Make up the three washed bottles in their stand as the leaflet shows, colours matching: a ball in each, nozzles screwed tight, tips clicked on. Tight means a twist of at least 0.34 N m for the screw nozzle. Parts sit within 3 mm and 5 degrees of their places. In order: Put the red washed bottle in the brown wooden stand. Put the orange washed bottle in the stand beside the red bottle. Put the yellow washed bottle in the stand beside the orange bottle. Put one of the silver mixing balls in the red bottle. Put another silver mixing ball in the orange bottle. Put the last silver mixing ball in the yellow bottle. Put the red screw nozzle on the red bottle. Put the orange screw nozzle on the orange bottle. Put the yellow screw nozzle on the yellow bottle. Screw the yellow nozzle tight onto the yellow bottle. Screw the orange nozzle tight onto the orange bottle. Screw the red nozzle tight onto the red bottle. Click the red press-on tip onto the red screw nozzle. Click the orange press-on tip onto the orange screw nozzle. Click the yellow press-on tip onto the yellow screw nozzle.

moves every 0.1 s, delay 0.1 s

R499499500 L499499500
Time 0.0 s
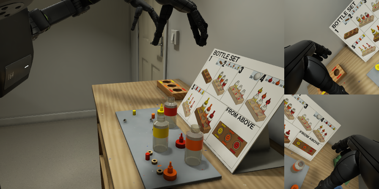C519 R521520380500600500600500508081t513490603i518589604m503590605r489590602l476588586e454494318 L505520489500600500400500491081t513510603i518411604m503410605r489410602l476412586e427496536

hold
L501500501501502498500
L505501503504506495500
L511502505507511491500
L516502508511516488500
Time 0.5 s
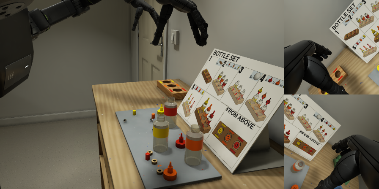C519 R521520380500600500600500508081t513490603i518589604m503590605r489590602l476588586e455494318 L507520490504600503400504497081t513510603i518411604m503410605r489410602l476412586e427497537

L520502511515520484500
L524502513520525480500
L526501515526529476500
L527499516533533472500
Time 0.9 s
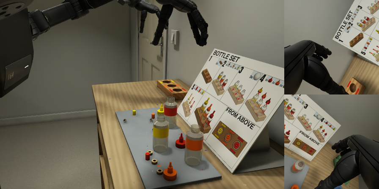C519 R521520380500600500600500508081t513490603i518589604m503590605r489590602l476588586e455494318 L517520495532592522408524531081t513510603i518411604m503410605r489410602l476412586e425501539

L526497516540536468500
L523493514549538464500
L517484511557537459500
L510469507561531455500
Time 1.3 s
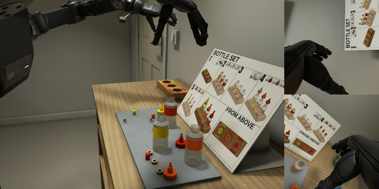C519 R521520381500600500600500508081t513490603i518589604m503590605r489590602l476588586e455494318 L525517500571558540437526574081t513510603i518411604m503410605r489410602l476412586e420507542

L502455500560525453500
L493449492560521453500e485507506
L483451484562520454500e484506506
L475460477565519455500e484504505
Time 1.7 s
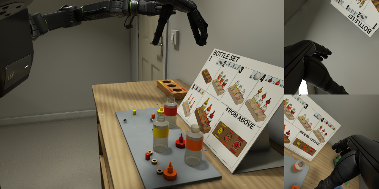C519 R521520381500600500600500508081t513490603i518589604m503590605r489590602l476588586e455494318 L525498498593477528468484593081t513510603i518411604m503410605r489410602l476412586e414510545

L469473471568518457500
L465488468571516460500
L463503468573514462500
L464517472574513465500e485507504
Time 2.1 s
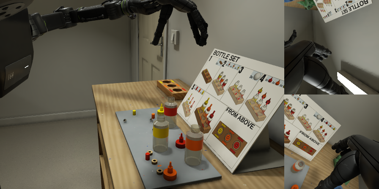C519 R521520381500600500600500508081t513490603i518589604m503590605r489590602l476588586e455494318 L515492487576438481466437570081t513510603i518411604m503410605r489410602l476412586e408512547

L468530478575512468500e485508504
L473542489574509472500e486508503
L479548499573506476500
L485550511571504479500
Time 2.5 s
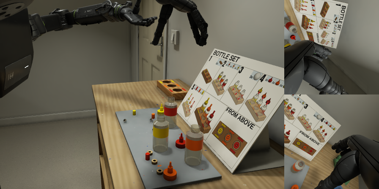C519 R521520381500600500600500508081t513490603i518589604m503590605r489590602l476588586e455494318 L504507481549464421442419501081t513510603i518411604m503410605r489410602l476412586e402514548

L490549522568502482500
L494545530564500485500
L496538537559497488500
L498530541554496490500
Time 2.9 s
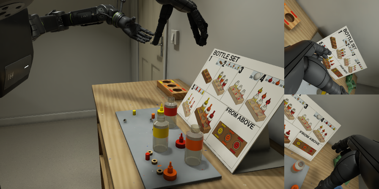C519 R521520381500600500600500508081t513490603i518589604m503590605r489590602l476588586e455494318 L502524490548518414430449450081t513510603i518411604m503410605r489410602l476412586e398516548

L498523542549495491500
L499516541543494493500
L499511537536494494500
L499506532530494496500
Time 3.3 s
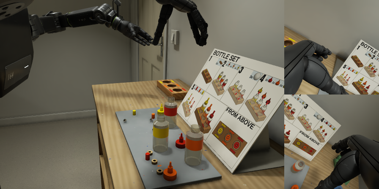C519 R521520381500600500600500508081t513490603i518589604m503590605r489590602l476588586e455494318 L502531505555552434431484429081t513510603i518411604m503410605r489410602l476412586e394517549

L498503525523495497500
L498501518516496498500
L499500510510497498500
L499499505
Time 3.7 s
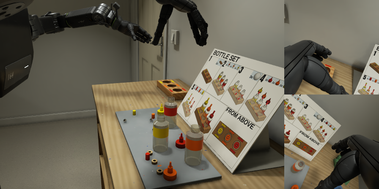C519 R521520381500600500600500508081t513490603i518589604m503590605r489590602l476588586e455494318 L502532511559561447434498425081t513510603i518411604m503410605r489410602l476412586e393518549

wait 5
L498498498
hold
hold
hold
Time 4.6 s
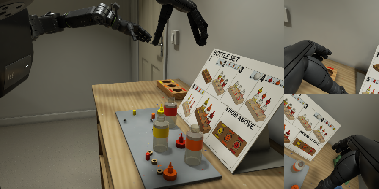C519 R521520381500600500600500508081t513490603i518589604m503590605r489590602l476588586e455494318 L502531511560561448434500425081t513510603i518411604m503410605r489410602l476412586e393518549

hold
B501504503
B503512510
B506523518
R499499505 B509534526
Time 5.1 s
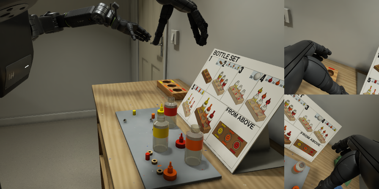C519 R522520385500600501599500510081t513490603i518589604m503590605r489590602l476588586e458494325 L500531515561562450436501423081t513510603i518411604m503410605r489410602l476412586e390518554

B512544533
B513551539
B514557544
B515560547
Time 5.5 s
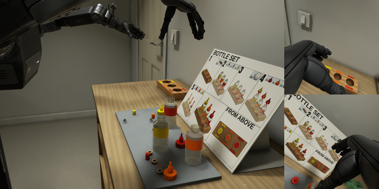C519 R528520422499600500598501521081t513490603i518589604m503590605r489590602l476588586e471494357 L493532550565562456444500417081t513510603i518411604m503410605r489410602l476412586e377518576

B515561547
B514560547
B514558544
B513552540
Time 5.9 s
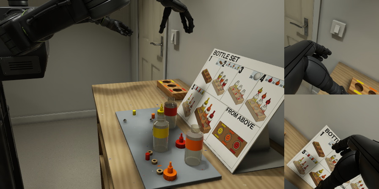C519 R529520470500600500594501534081t513490603i518589604m503590605r489590602l476588586e482494397 L476532591571561466457500410081t513510603i518411604m503410605r489410602l476412586e358518601

B511544534
B509535528
R500500494 B507526520
B504514511
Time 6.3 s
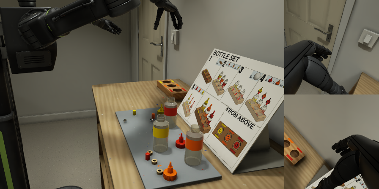C519 R525519505500600499590500544081t513490603i518589604m503590605r489590602l476588586e486494422 L460532620574561473466500406081t513510603i518411604m503410605r489410602l476412586e345518615

hold
hold
hold
hold
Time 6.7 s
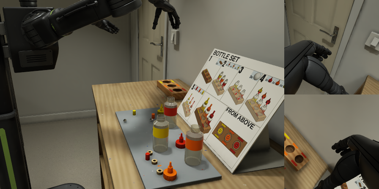C519 R525520505500600500590500544081t513490603i518589604m503590605r489590602l476588586e486494424 L460531620574562474466500406081t513510603i518411604m503410605r489410602l476412586e345518616

hold
hold
hold
hold
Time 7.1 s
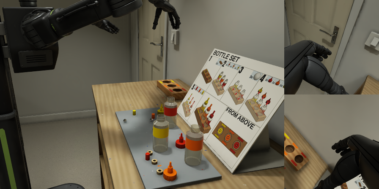C519 R525520507500600500590500544081t513490603i518589604m503590605r489590602l476588586e487494424 L460532621574561473466500406081t513510603i518411604m503410605r489410602l476412586e344518616

hold
R499504499e500505501 L499504499e501504500
R499512499e500513501 L499512500e501512500
R499521499e501521501 L499521500e501520500
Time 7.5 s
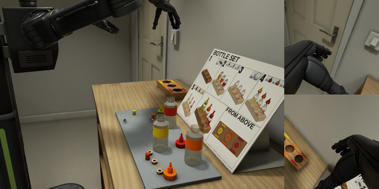C519 R525520506500600500590500544081t513490603i518589604m503590605r489590602l476588586e487496424 L460532621574561474466500406081t513510603i518411604m503410605r489410602l476412586e344519616

R500526499e501526501 L500525499e501525500
R500525499e500526501 L500524498e502526501
R499518499e500520501 L499517498e502520501
L499509499
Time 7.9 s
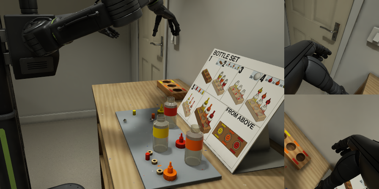C519 R525529506500600500590500544081t513490603i518589604m503590605r489590602l476588586e487504424 L460541621574561474466500406081t513510603i518411604m503410605r489410602l476412586e344527616

hold
hold
hold
hold
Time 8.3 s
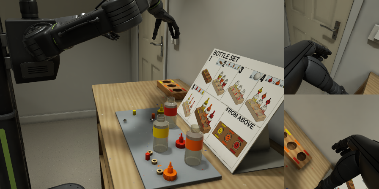C519 R525530506500600500590500544081t513490603i518589604m503590605r489590602l476588586e487505424 L460542621574561474466500406081t513510603i518411604m503410605r489410602l476412586e344528616

hold
Rr500499500
Ri501500500r500485501l500495502
Ri502500500m501500500r500459492l503472506
Rm502500500r502448467l506450491
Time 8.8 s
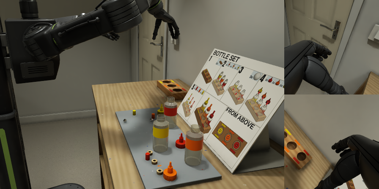C519 R525530506500600500590500544081t513490603i519589604m504590605r489570602l477578590e487505424 L460542621574561474466500406081t513510603i518411604m503410605r489410602l476412586e344528616

Rr502464457l506453467
Rr502486465l502474462
Rl501496474
Rl501501492
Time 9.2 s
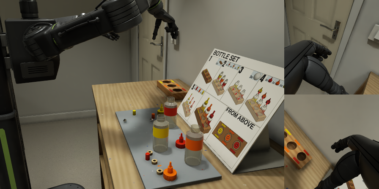C519 R525530506500600500590500544081t513489603i520589604m505590605r492534557l482532552e487505424 L460542621574561474466500406081t513510603i518411604m503410605r489410602l476412586e344528616

R499500497t500502501i500495501m500498500r500500497l500501496
R500505488500499500500t500507501i500490501m500492500e495499489
R500511475t500511501i500488501m500488500r500500499e489498477
R500518460500498500500t500507501i500495500m500489500e482499463
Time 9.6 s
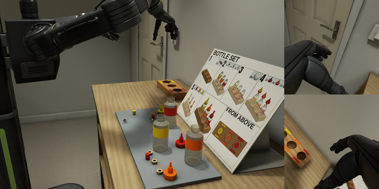C519 R525532503500600500589500545072t513496604i520579606m505582605r492534555l482533550e485505421 L460542621574561473466500406081t513510603i518411604m503410605r489410602l476412586e344528616

R500523448500497500500t500505500i500497500m500495500e477506454
R500527441500496500500t500503500e475517450
R501529438t500517500i500492500m500493499r500500498l501500499
R501529438500497500500t500502500i500499500m500499500r500501500l501500500
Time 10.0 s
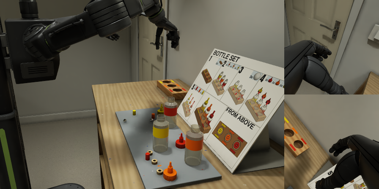C519 R526541483500600500588500548052t513508605i520573606m505573605r492534555l482533549e477509405 L460542621574561473466500406081t513510603i518411604m503410605r489410602l476412586e344528616

R501529438500497500500r500500501
R500529438500496500500r500500501l500500501
R500529438500496501500
R500529438500496501500
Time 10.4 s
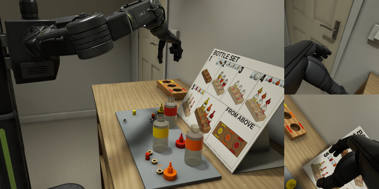C519 R526551463500600501585500552060t513503605i520575606m505576605r492534556l482533550e467521390 L460542621574561473466500406081t513510603i518411604m503410605r489410602l476412586e345528616

R501529439499497500500
R500531444499497500500
R500533451
R499534466500498500500
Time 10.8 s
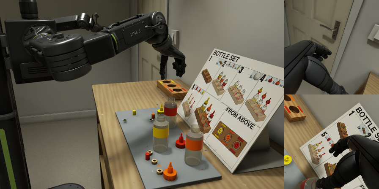C519 R527562445500600500584500555060t513503605i520575606m505576605r492534556l482533550e455531382 L460542621574561474466500406081t513510603i518411604m503410605r489410602l476412586e345528616

R499532481
R499523492
R499512498
R499504500
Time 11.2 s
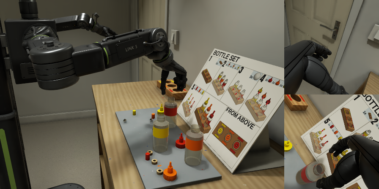C519 R527569441500600500583500556060t513503605i520575606m505576605r492534556l482533550e451533380 L460542621574561474466500406081t513510603i518411604m503410605r489410602l476412586e345528616

hold
hold
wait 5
R498506500
R498514500499500500500
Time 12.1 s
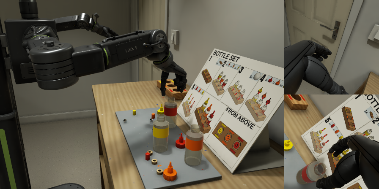C519 R527569442500600500583500556060t513503605i520575606m505576605r492534556l482533550e451533380 L460542621574561474466500406081t513510603i518411604m503410605r489410602l476412586e345528616

R498523500
R499527499
R499530499
R499530499
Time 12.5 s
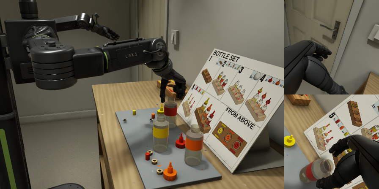C519 R527578442500600499583501556060t513503605i520575606m505576605r492534556l482533550e451533380 L460542621574561474466500406081t513510603i518411604m503410605r489410602l476412586e345528616

R499521500
R499511500
hold
hold
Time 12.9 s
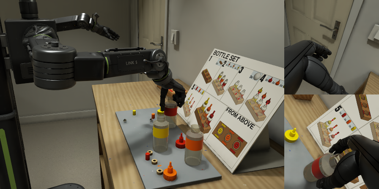C519 R527583442500600499583500556060t513503605i520575606m505576605r492534556l482533550e451534380 L460542621574561474466500406081t513510603i518411604m503410605r489410602l476412586e345528616

hold
Rt500502500i500498500m500497500
Rt500504500i500496500m500495500
Rt500504500m500495500
Rt500504500i500496500m500495500
Rt500504500i500496500m500495500
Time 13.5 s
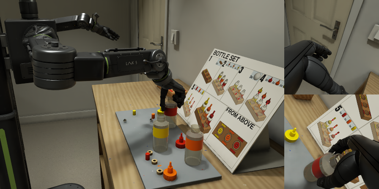C519 R527583442500600499583500556052t513507605i520572606m505571605r492534556l482533550e451534380 L460542621574561474466500406081t513510603i518411604m503410605r489410602l476412586e345528616

Rt500504500i500496500m500495500
Rt500504500i500495500m500495500
Rt500504500i500495500m500495500
Rt500499500i500495500m500499500
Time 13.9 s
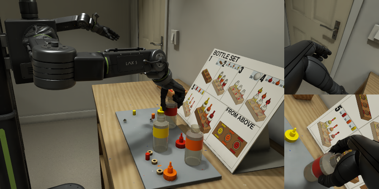C519 R527583442500600499583500556042t513510605i520566606m505565606r492534556l482533550e451534380 L460542621574561474466500406081t513510603i518411604m503410605r489410602l476412586e345528616

Ri500495500
Rt500507499i500498499m500497499l500500499
Rt501516498i500496499m500493498r500500498l500500498
R499497500t501521497i499493499m500491498
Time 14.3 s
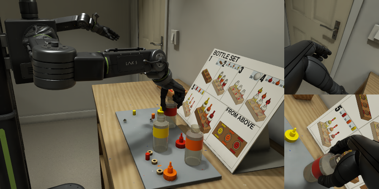C519 R527583442500600499583500556040t513511604i520564605m505564605r492534554l482533549e451534380 L460542621574561474466500406081t513510603i518411604m503410605r489410602l476412586e345528616

R499487501t501519497i499492499r500500497l501500498
R500476505i499490498m500489497l501501498
R504472521t501518497r500500498
R508475538r500500498l500500498
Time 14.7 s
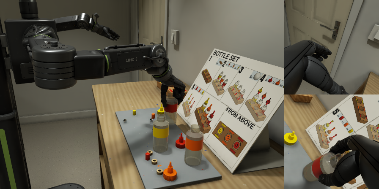C519 R527577445500600500583500556039t513512605i520563605m505563605r492534552l483534547e452533380 L460542621574561474466500406081t513510603i518411604m503410605r489410602l476412586e345528616

R511483553
R513488561t501519497r500500498l500500498e545476532
R513492564e547474537
R513492564i499491499r500500498l500501498
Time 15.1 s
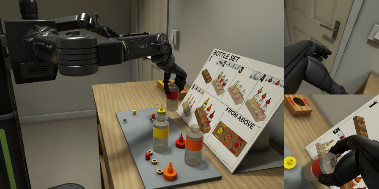C519 R531573462499600499583501556039t513512605i520563605m505563605r492534550l482534545e467526390 L460542621574561474466500406081t513510603i518411604m503410605r489410602l476412586e345528616

R513492564
R513493564
R513493564r500501499l500501499
R513494565e533483554
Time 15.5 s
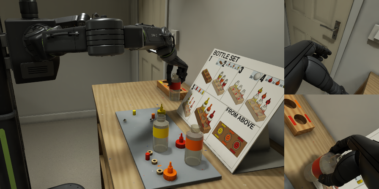C519 R537571486499600499583501556039t513512605i520563605m505563605r492534548l482535543e480519405 L460542621574561474466500406081t513510603i518411604m503410605r489410602l476412586e345528616

R513493565e530486557 L499499499
R513493565501500499500e526488559
R513493564r499501499e522490561
R513494564
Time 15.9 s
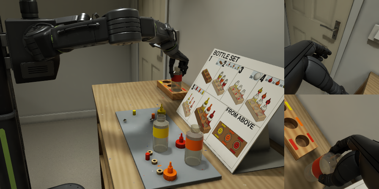C519 R541569508499600499583501555039t513512605i520563605m505563605r492535547l482535543e489514424 L460542621574561474467500406081t513510603i518411604m503410605r489410602l476412586e344528616

R513497561
R512502556
R508512540
R504519522
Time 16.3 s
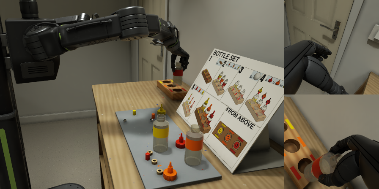C519 R545570525499600499583501556039t513512605i520563605m505563605r491535547l482535543e493514443 L460542621574561474466500406081t513510603i518411604m503410605r489410602l476412586e344528616

R502517508
hold
hold
hold
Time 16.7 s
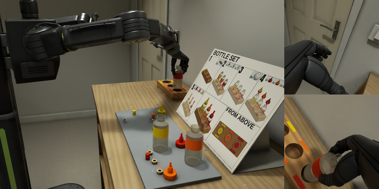C519 R545574526500600500583500555039t513512605i520563605m505563605r491535547l482535543e494517446 L460542621574561474466500406081t513510603i518411604m503410605r489410602l476412586e344528616

R499500499
hold
R499501498
R500503499
R500505499500500501500
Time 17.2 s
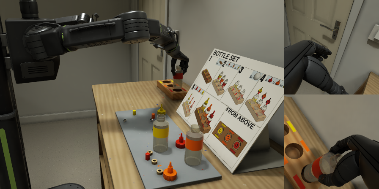C519 R545575526500600500583500555039t513512605i520563605m505563605r491535547l482535543e494517446 L460542621574561474466500406081t513510603i518411604m503410605r489410602l476412586e344528616

R499507499
R499510499
R499515499
R499519499
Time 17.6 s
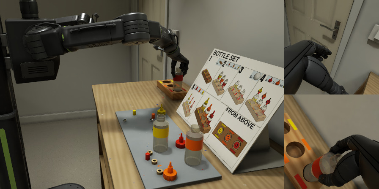C519 R545578527499600499583501556039t513512605i520563605m505563605r491535547l482535543e494519446 L460542621574561474466500406081t513510603i518411604m503410605r489410602l476412586e344528616

R499521499e501508504
R499518499e501506505
hold
R499504499
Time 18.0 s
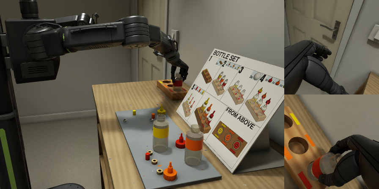C519 R545584527499600499583501556039t513512605i520563605m505563605r491535547l482535543e495521447 L460542621574561474466500406081t513510603i518411604m503410605r489410602l476412586e344528616

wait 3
Rt501510499i500496499m500495499
Rt500501500i500500501m500500501
Rt500499500i500501500m500501500
R500498498t500499500i500502500m500502500
R500486498500499500500t500498500m500502500
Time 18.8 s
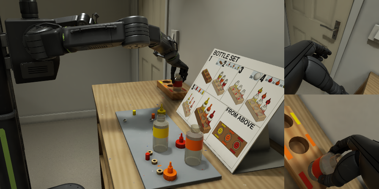C519 R545584527499600499583501556043t513509605i520565606m505565605r491535547l482535543e495521447 L460542621574561473466500406081t513510603i518411604m503410605r489410602l476412586e344528616

R500471497t500498500i500503500m500503500
R498456488t500493500i500509500m500508500r500500502l500499502
R497451475i500510500m500509500r500499503l501498503
R496459457500499500500r500499506l500498504e491481459
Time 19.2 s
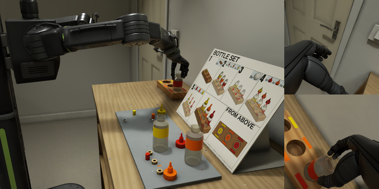C519 R545575525500600500583501556053t513505605i520571606m505571605r491535548l482535544e494516443 L460542621574561473466500406081t513510603i518411604m503410605r489410602l476412586e344528616

R495473442t499499500l500499502
R495485433500498500500r500500504l500500501
R494491429l501500501
R494494427500498501500r500500502
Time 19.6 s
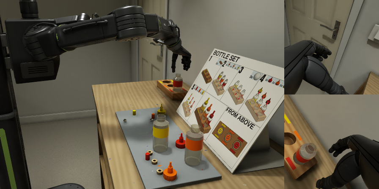C519 R544566507500600500582500557060t513503605i520576606m505575605r491534554l482533547e489514424 L460542621574561473466500406081t513510603i518411604m503410605r489410602l476412586e344528616

R494494427500498501500l500500501
R494495427500498501500l500500501e471510446
R494494428500498500500l500500501
R494494428l500500501
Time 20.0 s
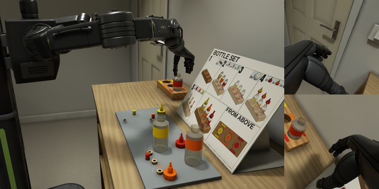C519 R543564483500600500581500559060t512503605i520576606m505575605r491534555l482533548e480517405 L460542621574561473466500406081t513510603i518411604m503410605r489410602l476412586e344528616

R494495427499498501500l500500501
R494495427499498501500l500500501
R494495428
R494494428500498500500l501500501
